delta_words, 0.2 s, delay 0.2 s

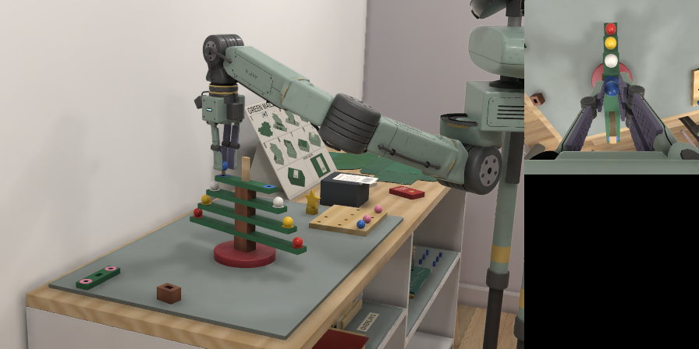R -80 367 1632, 0 100 0, 69 0 72, 19. Base. Camera 585, 0 24 97, 100 -2 0

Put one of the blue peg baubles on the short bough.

R down 12 close 9 B500500500
